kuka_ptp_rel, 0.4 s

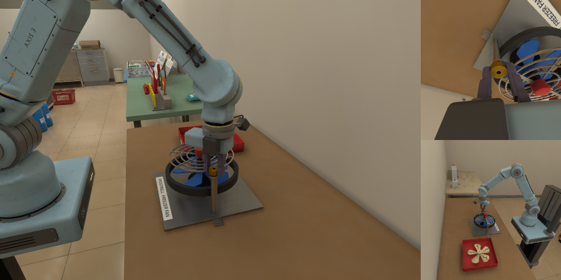R joints 11 31 -13 106 -3 50 94, 517 -176 139, 1 0 -100, -68 73 0, 25. Torso joints 523. Base. Camera 356 -621 429, 28 87 -41, 95 -31 -2

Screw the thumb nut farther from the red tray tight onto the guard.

PTP_REL {A1 -8.69, A2 1.06, A3 -12.83, A4 1.42, A5 9.25, A6 1.26, A7 36.66}
GRIP(16.1)
SET_torso({t1 -0.9})
